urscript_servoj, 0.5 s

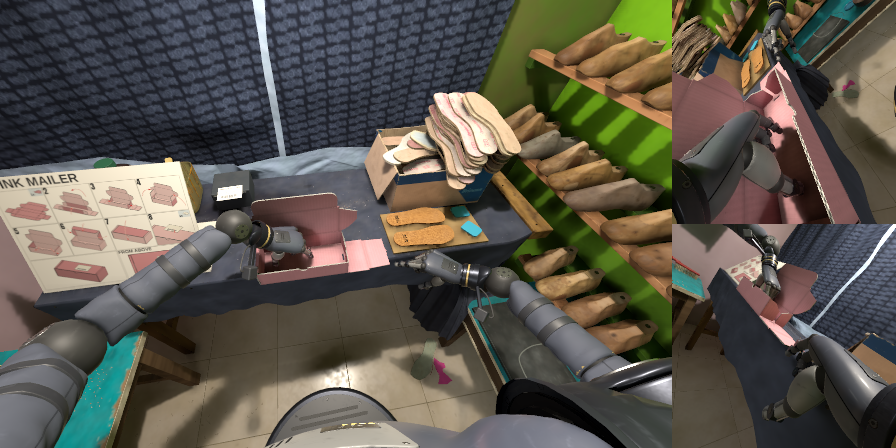R joints -12 46 -8 88 127 -46 -97, 437 -288 724, 33 46 -82, 51 65 57, 60, tips 15 -4 124, 15 98 125, 6 44 74, -10 40 66, -21 39 60. L joints 45 29 -62 89 70 -57 -44, 520 37 766, 15 1 -99, -7 100 0, 58, tips 13 3 124, 14 -96 126, 6 -44 73, -10 -41 65, -21 -40 58. Torso joints 668. Base. Head -10 50. Camera 123 -14 1376, 64 -11 -76, -17 -98 0
servoj([-0.2011, 0.7993, -0.1360, 1.5307, 2.2102, -0.8072, -1.6918]) # right
rq_move(95) # right
set_thumb([0.015, -0.004, 0.124]) # right
set_index([0.015, 0.098, 0.125]) # right
set_middle([0.006, 0.044, 0.074]) # right
set_ring([-0.010, 0.040, 0.066]) # right
set_little([-0.021, 0.039, 0.060]) # right
servoj([0.7894, 0.5003, -1.0825, 1.5466, 1.2220, -0.9969, -0.7753]) # left
rq_move(101) # left
set_thumb([0.013, 0.003, 0.124]) # left
set_index([0.014, -0.096, 0.126]) # left
set_middle([0.006, -0.044, 0.073]) # left
set_ring([-0.010, -0.041, 0.065]) # left
set_little([-0.021, -0.040, 0.058]) # left
set_torso([0.668])
set_base([0.000, 0.000, 0.0000])
set_head([-0.1757, 0.8717])

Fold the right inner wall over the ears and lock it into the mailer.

servoj([-0.1766, 0.6826, -0.1517, 1.4626, 2.2490, -0.8151, -1.8183]) # right
rq_move(94) # right
set_thumb([0.015, -0.005, 0.124]) # right
set_index([0.015, 0.099, 0.125]) # right
set_little([-0.021, 0.039, 0.059]) # right
servoj([0.7800, 0.4947, -1.0875, 1.5185, 1.2295, -0.9896, -0.7984]) # left
rq_move(99) # left
set_thumb([0.015, 0.004, 0.124]) # left
set_index([0.014, -0.097, 0.125]) # left
set_torso([0.667])
set_base([0.000, 0.000, -0.0001])
